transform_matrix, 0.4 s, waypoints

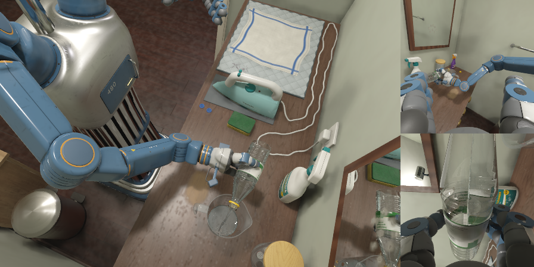R 678 -116 179, 99 10 0, 0 1 -100, 53, tips 0 -39 115, 16 36 118, -15 36 117. L 397 145 439, 37 -93 -7, -88 -37 31, 115, tips 0 72 116, 15 -71 117, -15 -71 117. Camera 616 -382 880, -14 40 -90, 93 38 2
right matrix: 0.103 0.000 0.995 0.678 -0.995 0.009 0.103 -0.116 -0.009 -1.000 0.001 0.179; gripper: 0.053; thumb: 0.000 -0.039 0.115; index: 0.016 0.036 0.118; middle: -0.015 0.036 0.117
left matrix: 0.314 -0.876 0.366 0.397 0.052 -0.369 -0.928 0.145 0.948 0.311 -0.070 0.439; gripper: 0.115; thumb: 0.000 0.072 0.116; index: 0.015 -0.071 0.117; middle: -0.015 -0.071 0.117

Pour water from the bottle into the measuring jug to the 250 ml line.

right matrix: 0.103 0.004 0.995 0.678 -0.995 0.014 0.103 -0.116 -0.014 -1.000 0.006 0.180; gripper: 0.038; thumb: 0.000 -0.031 0.114; index: 0.016 0.027 0.116; middle: -0.015 0.028 0.115
left matrix: 0.313 -0.877 0.365 0.396 0.052 -0.368 -0.928 0.145 0.948 0.310 -0.070 0.439
